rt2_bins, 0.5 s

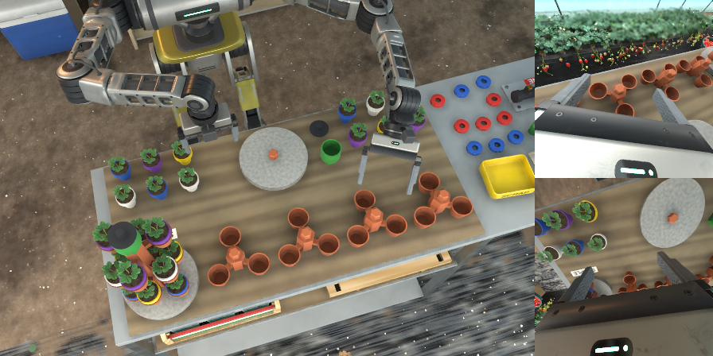R 462 -55 241, 0 0 -100, 0 100 0, 110. L 673 329 188, 69 -40 -60, -50 -86 0, 110. Base. Camera 1114 -66 1325, -43 10 -90, 27 96 -3

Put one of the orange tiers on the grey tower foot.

0 128 128 128 128 128 128 0 134 125 117 128 128 128 0 128 128 128
